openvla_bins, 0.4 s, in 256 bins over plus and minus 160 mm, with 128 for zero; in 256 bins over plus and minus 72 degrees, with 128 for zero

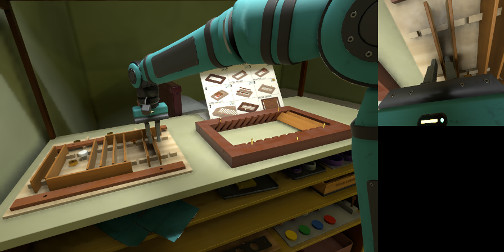R -123 45 704, 7 93 37, -95 17 -27, 19. Base. Camera 346, -7 -93 -37

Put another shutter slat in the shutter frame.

128 127 128 128 128 128 0 128 128 128
